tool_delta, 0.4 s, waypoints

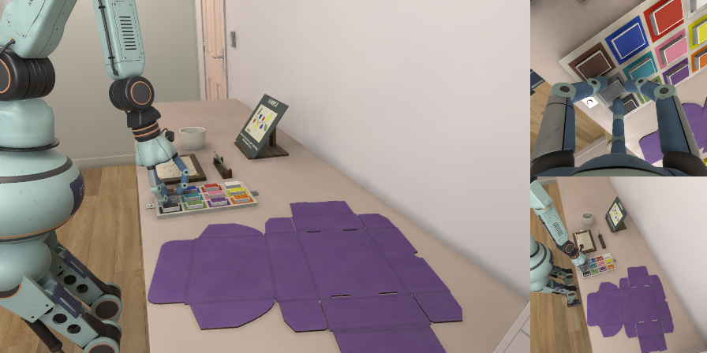R -228 390 922, 25 97 6, 72 -15 -68, 32, tips 0 -27 146, 15 9 144, -24 13 146. Base. Camera 418, 0 35 94, 100 0 0

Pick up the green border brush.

R518499476500499482511t500497500i509505502m498501500 B500500500
